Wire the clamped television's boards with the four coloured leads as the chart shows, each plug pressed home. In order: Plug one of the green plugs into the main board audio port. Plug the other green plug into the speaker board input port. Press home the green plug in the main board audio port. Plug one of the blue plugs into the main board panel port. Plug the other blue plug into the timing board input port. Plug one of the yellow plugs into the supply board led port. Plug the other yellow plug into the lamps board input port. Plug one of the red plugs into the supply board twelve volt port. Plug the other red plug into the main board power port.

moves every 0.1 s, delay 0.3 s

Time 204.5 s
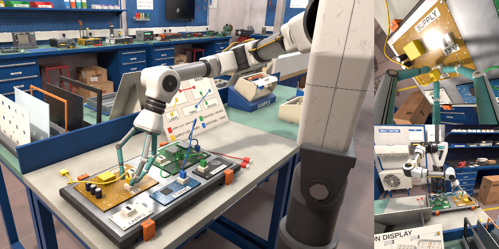C522 R464614426470590470594523476033t500477700i520511700m480511700e553539505

Rt500506500i496498500m505497500
Rt500501499i495498500m501500499
hold
Ri495497500
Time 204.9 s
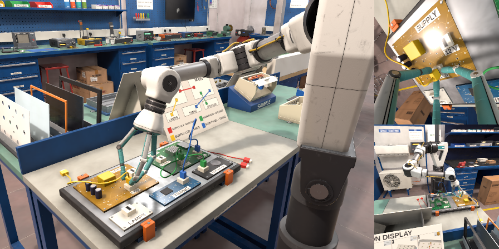C522 R464614426470590469594523476024t500482700i516509700m483509700e553539506

Ri495497500
Rt500505498i493496497m506496498
Rt500516494i479488490m520488492
Rt500526490i467481482m533481484
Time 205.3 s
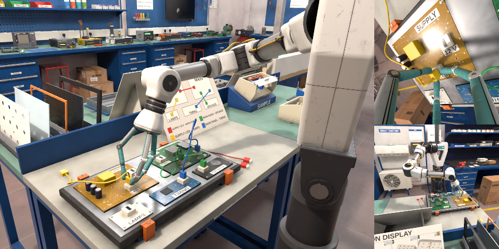C522 R464614426470590469594523476023t500481699i514508700m483510699e553539506

Rt500528489i463479480m535478482
Ri475485487m534474481
R500498497i475486487m533474481
Rm533473481
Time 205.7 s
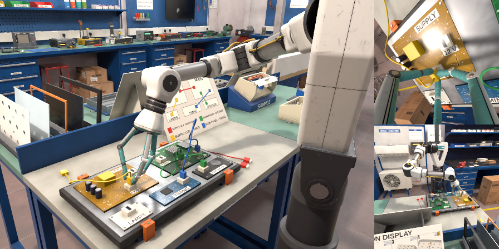C522 R464614427470590470594523476012t500486697i505503696m487511698e553539506

Rm532472481
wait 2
R499498497499500499500i475487488m531470481
R499499497498501498500
R498499498497501496500
R498499498496502495500i475488488m531469481
R497500498496502495500
R498500498496502496500
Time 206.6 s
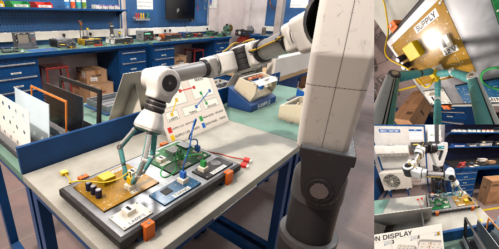C522 R465614427471591469594522475011t500485697i505503696m487510698e553539505

R498502497i476489489m530469481
R499504497
R499505496t499527489i477490490m530468481
R499507496
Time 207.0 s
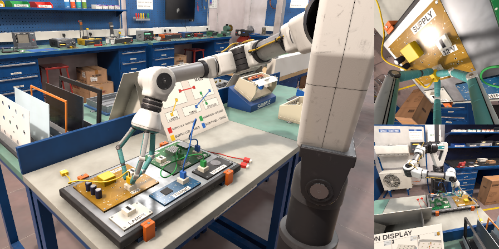C522 R464614427475591466595515472011t500485697i504502696m487510698e552539505

hold
Rt499526490i479491491
R499505496
Rt499527489i479492491m530468480
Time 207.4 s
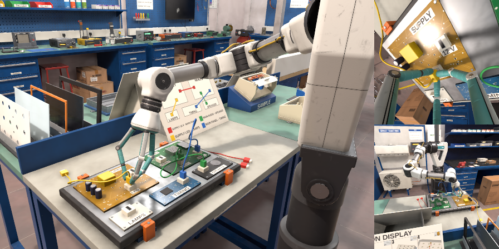C522 R464614427476591465595514472011t500485697i504503696m486509698e552540505

hold
Rt499527489i480492492m530467480
R499505496501500500500
R499506495502500501500t499526490i481493493
hold
R500507496
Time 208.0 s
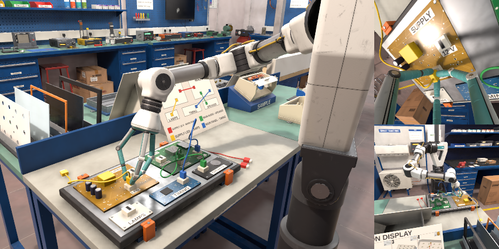C522 R464615427476591465595515472011t500485697i504503696m486509698e552540505

R499507496t499526490i482494494m529466480
hold
R499507496501500500500
Ri473484485m535479483
